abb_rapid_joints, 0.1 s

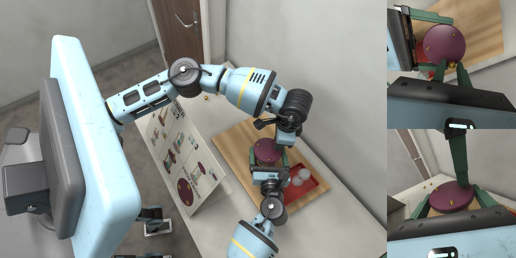R joints 83 -1 -56 57 -67 38 112, 613 188 133, 16 98 -14, 99 -17 -1, 95. L joints 128 21 -106 56 -73 88 17, 647 202 164, -1 0 -100, 27 96 0, 26. Torso joints 421. Base. Camera 402 -124 886, -4 50 -86, 99 -9 -10
T_ROB_R: MoveAbsJ [82.7,-1.0,-56.4,57.5,-67.5,37.5,112.3], vmax, fine, tool0;
T_ROB_R: g_MoveTo 94.5;
T_ROB_L: MoveAbsJ [128.2,21.0,-106.4,55.9,-73.1,87.8,17.3], vmax, fine, tool0;
T_ROB_L: g_MoveTo 26.2;
Set_torso [420.6];
Set_base [0.0,0.0,0.0];

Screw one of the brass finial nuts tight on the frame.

T_ROB_R: MoveAbsJ [82.7,-1.1,-56.5,57.3,-67.6,37.6,112.1], vmax, fine, tool0;
T_ROB_R: g_MoveTo 84.0;
T_ROB_L: MoveAbsJ [129.6,20.5,-109.8,55.6,-70.3,86.5,46.2], vmax, fine, tool0;
